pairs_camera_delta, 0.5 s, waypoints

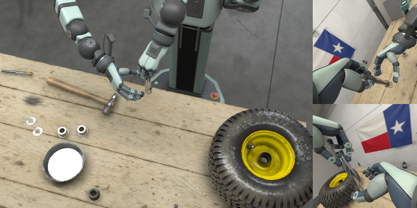R -48 -62 1128, 95 19 26, -5 88 -47, 55, tips 13 6 104, 17 73 106, 3 73 105, -11 74 102. L -24 -92 1063, -1 50 87, 58 -71 41, 9, tips 13 -26 105, 20 -48 105, 5 -46 105, -8 -36 47. Camera 1271, -2 -48 -88

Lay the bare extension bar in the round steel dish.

R: position x=-3 y=-6 z=-13 rotation rx=+0.4 ry=-13.2 rz=+9.5 grip=+1 thumb thumb_x=+0 thumb_y=-1 thumb_z=+0 index index_x=+0 index_y=+0 index_z=+0 middle middle_x=+0 middle_y=-1 middle_z=+0 ring ring_x=+0 ring_y=+0 ring_z=+0 | L: position x=+1 y=+0 z=-1 grip=-9 thumb thumb_x=+1 thumb_y=-10 thumb_z=-3 index index_x=-1 index_y=+5 index_z=-1 middle middle_x=+0 middle_y=+5 middle_z=-2 ring ring_x=+0 ring_y=+0 ring_z=+0
